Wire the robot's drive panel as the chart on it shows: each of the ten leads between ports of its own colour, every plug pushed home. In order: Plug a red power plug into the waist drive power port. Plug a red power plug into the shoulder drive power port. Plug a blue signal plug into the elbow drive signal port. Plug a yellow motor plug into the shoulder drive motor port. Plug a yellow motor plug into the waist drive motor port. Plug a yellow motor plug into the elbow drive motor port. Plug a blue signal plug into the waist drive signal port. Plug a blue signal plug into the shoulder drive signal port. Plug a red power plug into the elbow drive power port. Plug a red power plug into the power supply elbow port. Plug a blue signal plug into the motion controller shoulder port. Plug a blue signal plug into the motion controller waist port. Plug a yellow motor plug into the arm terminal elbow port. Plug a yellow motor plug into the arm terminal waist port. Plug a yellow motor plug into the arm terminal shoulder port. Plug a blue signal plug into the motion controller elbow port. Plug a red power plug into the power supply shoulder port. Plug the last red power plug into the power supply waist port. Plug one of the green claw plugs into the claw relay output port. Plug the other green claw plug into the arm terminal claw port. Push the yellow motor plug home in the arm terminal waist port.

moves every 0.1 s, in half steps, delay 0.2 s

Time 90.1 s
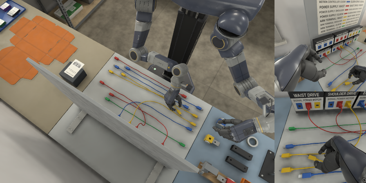C567 R549751331545583467422519441013t515527624i515567626m507543574r490540566l479540559e493732414 L582696293450579535572517567012t515472624i515434625m507456574r490460566l479461560e632713347

R494490503487478505500
R492492503489482504500
R492494503491482504500
R494494503491484504500
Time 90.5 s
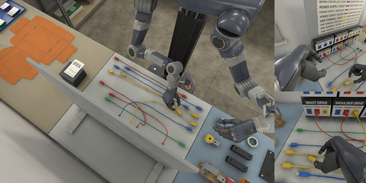C567 R548750332548581467432510427013t515527624i515566626m507543574r490540566l479540559e490734421 L582696293449579535572517567012t515472624i515434625m507456574r490460566l479461560e632713347

R494494503491486504500
R494494503492486501500
R497494505494488501500
R496496503494490503500e494500511
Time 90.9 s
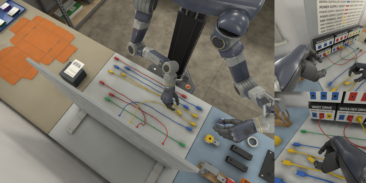C567 R547748332550580467441503419013t515527624i515566626m507543574r490540566l479540559e490735427 L582696293449579535572516567012t515472624i515434625m507456574r490460566l479461560e632713347

R498498502496494501500
R498498502498498500500
hold
hold
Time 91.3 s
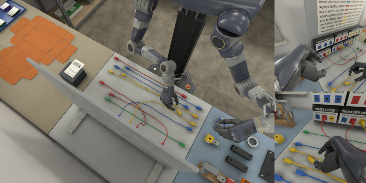C567 R547748332550580467445500416013t515527624i515566626m507543574r490540566l479540559e489736429 L582696293450579535572516567012t515472624i515434625m507456574r490460566l479461560e632713347

R503498506500512500500
R505500507500524500500
R507500507500528500500
R507498507500528500500
R507498507500528500500
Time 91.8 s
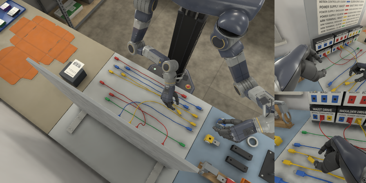C567 R548748332545580461434500425013t515527624i515566626m507543574r490540566l479540559e491735426 L582696293450579535572517567012t515472624i515434625m507456574r490460566l479461560e632713347

R505498505498526500500
R505500507498522500500
R505498505500518500500
R503498504500512500500
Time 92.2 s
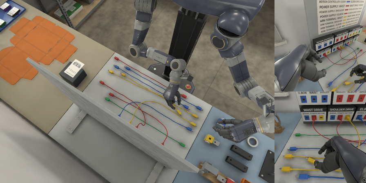C567 R549748333537580453422500438013t515527624i515566626m507543574r490540566l479540559e494734420 L582696293450579535572516567012t515472624i515434625m507456574r490460566l479461560e632713347

hold
hold
hold
hold
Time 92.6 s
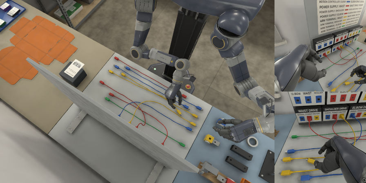C567 R549748333534580450417500444013t515527624i515566626m507543574r490540566l479540559e495733418 L582696293450579535572516567012t515472624i515434625m507456574r490460566l479461560e632713347

R506518497
R510534490
R510538488
R508534488502500500500
R507526493
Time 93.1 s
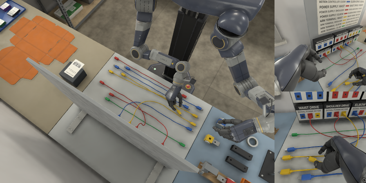C567 R551754331534580450417500444013t515527624i515566626m507543574r490540566l479540559e495733418 L582696293450579535572516567012t515472624i515434625m507456574r490460566l479461560e632713347

R507520495e498496488
R503516495
R501510496
R502504500
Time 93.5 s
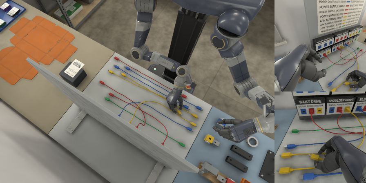C567 R552759329534580451417500444012t515527624i515566626m507543574r490540566l479540559e496733416 L582696293450579535572516567012t515472624i515434625m507456574r490460566l479461560e632713347

hold
Ri500500499
Rt500504500i501494500
Rt500505500
hold
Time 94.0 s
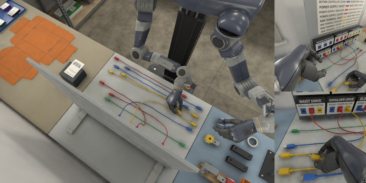C567 R552759328534580450417500444010t515529624i515564626m507543574r490540566l479540559e496732415 L582696293450579535572516567012t515472624i515434625m507456574r490460566l479461560e632713347

Rt500504500i501493499
Rt500504500i501492499
Rt499504500
hold
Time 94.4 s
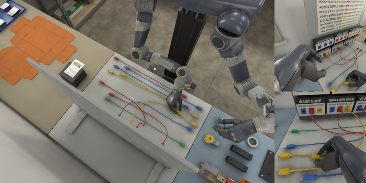C567 R552759328534580450417500444004t516533625i516560626m507543574r490540566l479540559e496732415 L582696293450579535572516567012t515472624i515434625m507456574r490460566l479461560e632713347

Rt500511497i501488496m500500498r500500498l500500499
Rt502518494i503481493m500500497r500500497l500500497
Rt502519493i504479492m500500497
Rm500500497r500500497l501500498
R501496504i501480492m500500497r500500497l501501498
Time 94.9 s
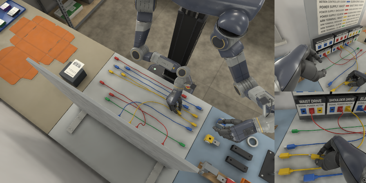C567 R552759328534580451417500444001t515535625i517558626m507543572r490540564l479540557e496732415 L582696293450579535572516567012t515472624i515434625m507456574r490460566l479461560e632713347

R500488502m500500497l501501498
R500472502m500500497r500500497l500500498
R498464502m500500497l500500498
R498474502m500500497r500501497l500500498
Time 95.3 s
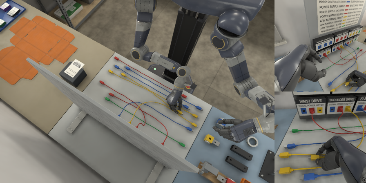C567 R553758329534580451417500443001t513535624i517558626m507544568r490540561l479540555e496732414 L582696293449579535572516567012t515472624i515434625m507456574r490460566l479461560e632713347

hold
Rt503518494m500501498r500501498l500501498
hold
R503496506500500498500
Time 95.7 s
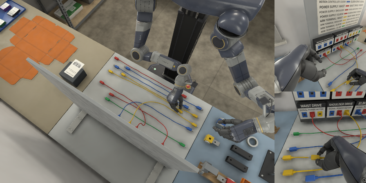C567 R553754329534580451418500443001t513535624i517558626m507544565r490541558l479540552e496732414 L582696293450579535572517567012t515472624i515434625m507456574r490460566l479461560e632713347

R513482524500508488500m500501499r500501499
R522468543502516475500
R517464538504522467500
R504470522505524460500t503518494r499501499
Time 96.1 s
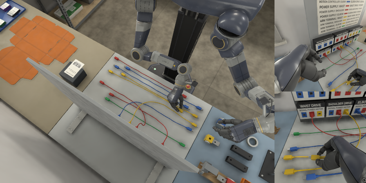C567 R555751332537578450415506447002t513535624i517558626m507545563r490542557l478541551e497733415 L582696293450579535572516567012t515472624i515434625m507456574r490460566l479461560e632713347

R488478502506526456500
R477484486506528456500
R474488480504528457500
R474490478505526458500
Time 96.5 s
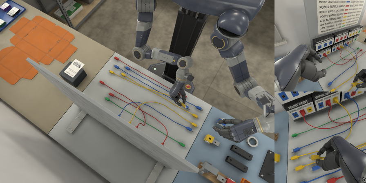C567 R555745334550567444413535465002t512535624i517558626m507545563r490542556l478541551e498734417 L582696293449579535572517567012t515472624i515434625m507456574r490460566l479461560e632713347

R472488479505526458500
R472486479504526457500
R474488478504526457500
R474490478506526456500
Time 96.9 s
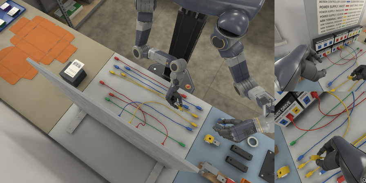C567 R549742329556551435424563484002t512535624i517558626m507545563r490542556l478541551e498734420 L582696293449579535572516567012t515472624i515434625m507456574r490460566l479461560e632713347

R474490478506528458500e492500499
R474488478505528458500
R471490475505526458500t502518494r500501500
R468492469504526457500
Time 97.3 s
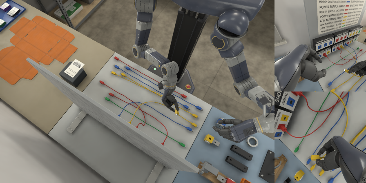C567 R543738322555533424451587503002t512535624i517558626m507545563r490542556l478541551e497734420 L582696293449579535572516567012t515472624i515434625m507456574r490460566l479461560e632713347

R459496457504526457500
R451504444504526457500
R445508435505526458500
R443512431505526460500
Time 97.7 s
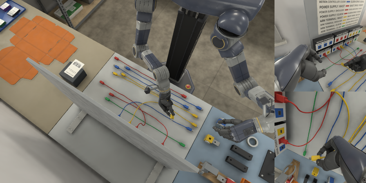C567 R535737313549521415480597512001t510535624i517557626m507545563r490543556l478541551e497734419 L582696293449579535572517567012t515472624i515434625m507456574r490460566l479461560e632713347

R444518431504520467500
R451522436502514477500
R462520450500508490500
R473518464499502496500
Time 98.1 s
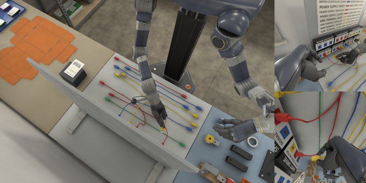C567 R523741297538512408510598517001t510535624i517557626m507545563r490543556l478541551e495731411 L582696293450579535572516567012t515472624i515434625m507456574r490460566l479461560e632713347

R481514477
R487510484500502500500t506518494e489490484
R492504491
hold
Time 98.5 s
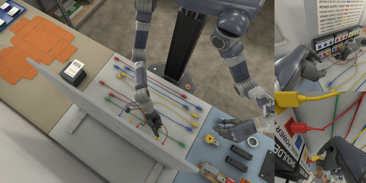C567 R517745289536510407515598516001t510535624i517557626m507545563r490543556l478541551e493728407 L582696293449579535572517567012t515472624i515434625m507456574r490460566l479461560e632713347

R501498504
hold
hold
hold
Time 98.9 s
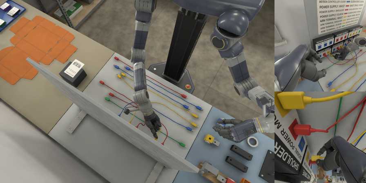C567 R517745288535510407515598516001t510535624i517557626m507545563r490543556l478541551e493728407 L582696293450579535572517567012t515472624i515434625m507456574r490460566l479461560e632713347

R500498502504502497500
R500500502505504495500
R500500502505504493500
R498498502505504493500
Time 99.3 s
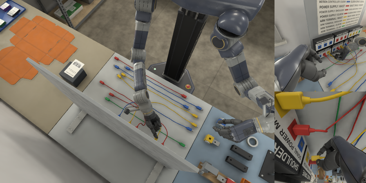C567 R517745288534512407517597518001t510535624i517557626m507545563r490543556l478541551e493728406 L582696293450579535572516567012t515472624i515434625m507456574r490460566l479461560e632713347

R498498502503504495500
R501498504503504495500
R501498504503504495500
R498498502504502497500
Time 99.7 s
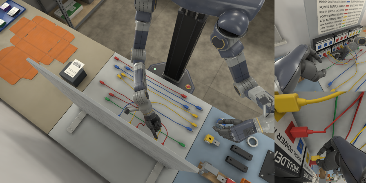C567 R517745288532513406522595521001t510535624i517557626m507545563r490543556l478541551e493727406 L582696293450579535572516567012t515472624i515434625m507456574r490460566l479461560e632713347

R498498502504502497500
R498498502501504496500
hold
R500500502500500500500
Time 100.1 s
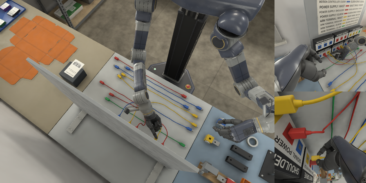C567 R516745288530515406525594522001t510535624i517557626m507545563r490543556l478541551e493727405 L582696293450579535572516567012t515472624i515434625m507456574r490460566l479461560e632713347

hold
hold
R498498502500502498500
hold
R498498500501502496500
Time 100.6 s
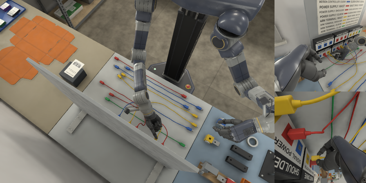C567 R516746288529515406525594522001t510535624i517557626m507545563r490543556l478541551e493727405 L582696293450579535572516567012t515472624i515434625m507456574r490460566l479461560e632713347

R498498500501504496500
R498498500
R498498500500502498500
R498498498500502498500
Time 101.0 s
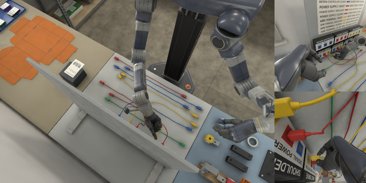C567 R516745288528515405528593523001t510535624i517557626m507545563r490543556l478541551e494727405 L582696293450579535572516567012t515472624i515434625m507456574r490460566l479461560e632713347

R498498498
R495496497
R493496497
R495496497
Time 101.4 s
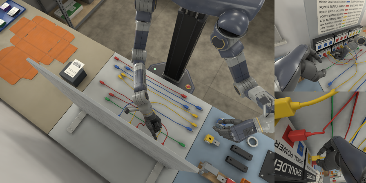C567 R516745287527514405529593522001t510535624i517558626m507545563r490543556l478541551e494727404 L582696293449579535572517567012t515472624i515434625m507456574r490460566l479461560e632713347

hold
hold
R496496499
Rt507522492i503477490
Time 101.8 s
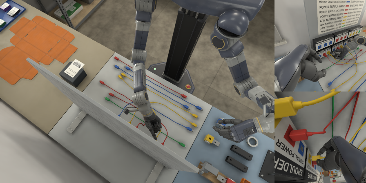C567 R515745287527515405529593523001t510535624i517558626m507545563r490543556l478541551e493726404 L582696293449579535572517567012t515472624i515434625m507456574r490460566l479461560e632713347

R495494495t509532485i505468483
R492492491t510534484i506465481
R490490490t510533484i505464480
R490488488
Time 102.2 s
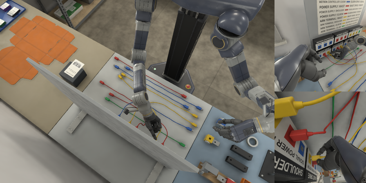C567 R515745287528515405529593523000t509537623i517558626m507545563r490543556l478541551e493726404 L582696293449579535572517567012t515472624i515434625m507456574r490460566l479461560e632713347

R487488486
R487488482
R484486481
R484486481
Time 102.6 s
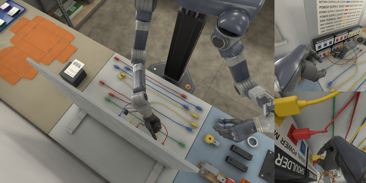C567 R515745286528516405529593524000t508539623i516559626m507545563r490543556l478541551e493725402 L582695294449579535572517567012t515472624i515434625m507456574r490460566l479461560e632713347

R485486483
hold
hold
hold
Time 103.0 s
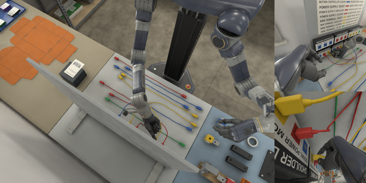C567 R514744285528516405529593524000t507540622i516560627m507545563r490543556l478541551e493725402 L582695293449579535572517567012t515472624i515434625m507456574r490460566l479461560e632713347

R485488484
hold
R487488484
hold
Rt511529486
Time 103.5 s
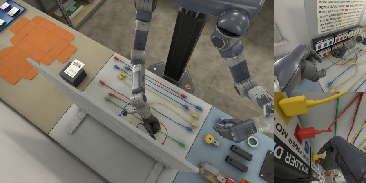C567 R513745285528516405529593524000t507541622i516560627m507545563r490543556l478541551e493724401 L582696293450579535572517567012t515472624i515434625m507456574r490460566l479461560e632713347

hold
R490488490
R495494493
R500498498t509522491i505470486
R502502500t503508498i501489497
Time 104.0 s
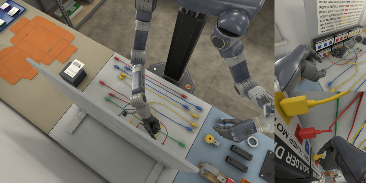C567 R513745285528516405529593524000t507541622i516560627m507545563r490543556l478541551e493725401 L582696293449579535572517567012t515472624i515434625m507456574r490460566l479461560e632713347

R502502500t500500499i500501500
Rt500499499i500503500
R502500502t501498500i500504500
R501500504t501497500i500505500
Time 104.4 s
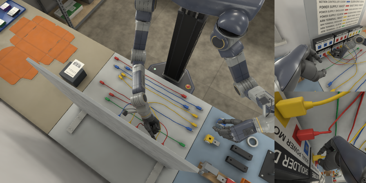C567 R514745285527514405529593522000t506538622i516561627m507545563r490543556l478541551e493725402 L582696293450579535572516567012t515472624i515434625m507456574r490460566l479461560e632713347

R498498511t505491501i499506499m500498503r500498503l500500503
R493490526t508490502i499503499m500499504r500499503l500499503
R490480545t507493502i499501499m500499507r500498507l501498506 L493500507
R484470568498498502500t504498501i500499499m500500504r500500504l500499504 L468510524500498500500
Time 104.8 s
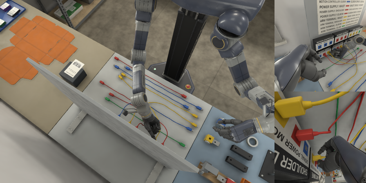C567 R514745286527514405529593522009t509531623i516567626m507544565r490542558l478541552e493727404 L582696293449579535572516567012t515472624i515434625m507456574r490460566l479461560e632713347

R478464588497496505500i500499500r500500504 L437520544502496500500
R463464596493488516500i500499500m500500502r500500502l500500502 L413528559502494498500
R448468593489480527500r500500502 L400532565502494498500e462546538
R441474578486474533500m500500502 L397536568504494497500e461542540
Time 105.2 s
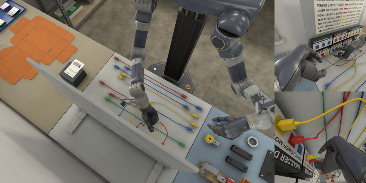C567 R509738302529514405525594521013t514527624i515567626m507544569r490541563l478540557e493733418 L572699299449579535571516569012t515472624i515434625m507456574r490460566l479461560e627720352

R441480564482470536500m499500502r500499501l501500501 L399536568504494497500
R440480560483468538500m499500502r500499501 L399536568504494497500
R440476558483468538500m500500502 L399534570504492497500
R442474558483470538500m500500502r500500501 L399534570502492498500
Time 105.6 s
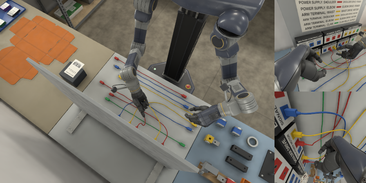C567 R497733319545512411497599512013t515527624i515566626m506543572r490541565l479540559e493736428 L549707314449579535568512572012t515472624i515434625m507456574r490460566l479461560e617729361

R442472558483470538500 L399534568502494498500
R443470557483470538500 L399536568504494497500e463516531
R443470557481470538500 L399536568504492497500e468512526
R443468557483470538500 L399536568502492498500e469510518
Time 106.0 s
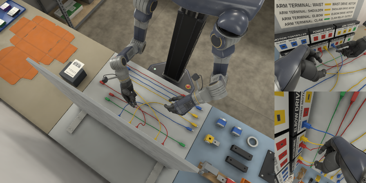C567 R484727332560517422467594495013t515527624i515566626m506543574r490541566l479540559e492737432 L526716329449579534564509576012t515472624i515434625m507456574r490460566l479461560e606735369

R443466557483470538500 L399536570502492498500e472504501
R445466557483468538500 L401536569504492497500
R445466557483468538500 L406536572504494497500
R445466557483470538500 L416538585502494498500
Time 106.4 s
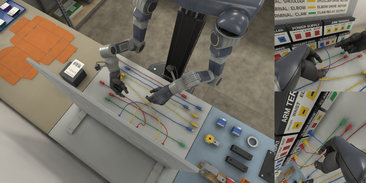C567 R472721345571526434445579472013t515527624i515566626m506543574r490541566l479540559e489736433 L503724344449579533560505580012t515472624i515434625m507456574r490460566l479461560e600736370

R445466557483470538500e462490505 L428536595502492498500
R448466559483468538500 L442534606502492498500
R448466559483470538500 L453534608502494498500
R447464557483470538500 L461546599502494500500e465498498
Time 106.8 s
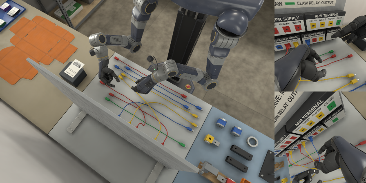C567 R459714358575540447435556449013t515527624i515566626m506543574r490541566l479540559e481734434 L485732363449580533556502582012t515472624i515434625m507456574r490460566l479461560e591735366

R449464556483468538500e450482513 L468556581502496500500e474500503
R449466556483468538500e443478533 L479558553502498500500e490502510
R449466556483470538500e442474549 L489550528
R450464558483470538500e443470557 L496530513
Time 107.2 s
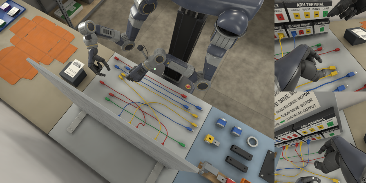C567 R447707371573555458437528428012t515527624i515566626m506543574r490541566l479540559e470730437 L477743384449580532554500584012t515472624i515434625m507456574r490460566l479461560e585735367

R452464558483470538500e448466560
R451466556482470536500e454462561
R455468555484472534500e460462556
R462472548485476529500e468466549
